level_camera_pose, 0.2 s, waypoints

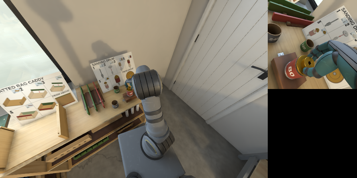R -39 582 503, 1 100 -1, -86 1 50, 25, tips 12 19 104, 20 57 105, 5 57 105. Base. Camera 726, 0 77 64, 100 0 0
R490646376501600499414501550025t500500500i500500500m500500500 B500500500

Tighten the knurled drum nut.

R491646375500600499458501591010t502513497i499493498m500494498
